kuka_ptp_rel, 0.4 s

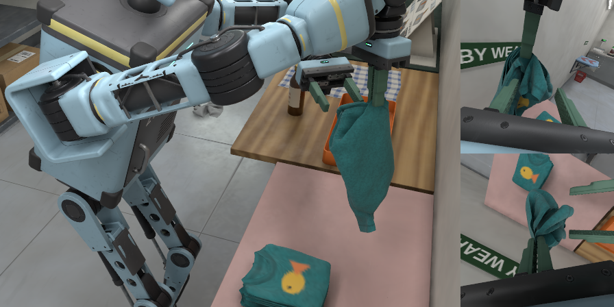R joints 132 1 -88 50 -84 108 7, 577 -48 1228, 11 -13 -98, -64 75 -17, 4. L joints 101 41 -79 121 36 -30 54, 512 -13 1186, 56 -81 -17, -82 -57 1, 64. Torso joints 467. Base. Camera 599 -904 1703, -28 75 -60, 94 35 0

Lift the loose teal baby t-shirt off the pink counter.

R: PTP_REL {A1 0.01, A2 0.01, A3 0.01, A4 0.08, A5 0.01, A6 0.01, A7 0.07}
R: GRIP(2.2)
L: PTP_REL {A1 -0.54, A2 -3.76, A3 -0.25, A4 -4.11, A5 -0.76, A6 0.40, A7 -0.62}
